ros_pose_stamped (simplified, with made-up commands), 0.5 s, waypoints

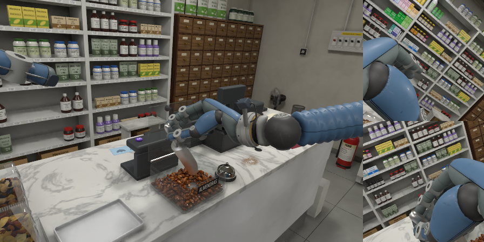R 802 -314 240, 65 57 -51, 75 -61 27, 14, tips 26 54 198, 41 95 200, 11 93 199, -19 69 90. L 714 101 480, 45 -86 -25, -89 -41 -20, 154, tips 26 17 196, 37 -167 199, 7 -168 200, -22 -169 194. Camera 282 133 523, 69 -63 -34, -66 -75 7
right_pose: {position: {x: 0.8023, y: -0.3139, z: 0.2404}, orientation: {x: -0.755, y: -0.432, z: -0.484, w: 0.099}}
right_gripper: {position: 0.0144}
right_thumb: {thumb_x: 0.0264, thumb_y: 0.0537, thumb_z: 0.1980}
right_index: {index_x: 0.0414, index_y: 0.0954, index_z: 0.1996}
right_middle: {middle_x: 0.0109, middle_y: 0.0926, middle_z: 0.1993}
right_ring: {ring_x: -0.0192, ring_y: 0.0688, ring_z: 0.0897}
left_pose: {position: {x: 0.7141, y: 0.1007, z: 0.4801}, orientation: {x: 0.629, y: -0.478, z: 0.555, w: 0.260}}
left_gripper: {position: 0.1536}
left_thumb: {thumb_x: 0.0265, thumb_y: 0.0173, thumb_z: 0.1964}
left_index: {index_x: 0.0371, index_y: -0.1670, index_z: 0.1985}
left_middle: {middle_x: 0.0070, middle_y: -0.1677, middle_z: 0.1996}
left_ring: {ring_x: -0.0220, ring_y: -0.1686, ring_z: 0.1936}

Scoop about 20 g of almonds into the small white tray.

right_pose: {position: {x: 0.7864, y: -0.3842, z: 0.2242}, orientation: {x: -0.698, y: -0.310, z: -0.606, w: 0.223}}
right_gripper: {position: 0.0000}
right_thumb: {thumb_x: 0.0295, thumb_y: 0.0801, thumb_z: 0.1897}
right_index: {index_x: 0.0393, index_y: 0.0796, index_z: 0.1949}
right_middle: {middle_x: 0.0103, middle_y: 0.0820, middle_z: 0.1945}
right_ring: {ring_x: -0.0192, ring_y: 0.0688, ring_z: 0.0896}
left_pose: {position: {x: 0.7141, y: 0.1002, z: 0.4801}, orientation: {x: 0.629, y: -0.478, z: 0.556, w: 0.260}}
left_thumb: {thumb_x: 0.0264, thumb_y: 0.0173, thumb_z: 0.1964}
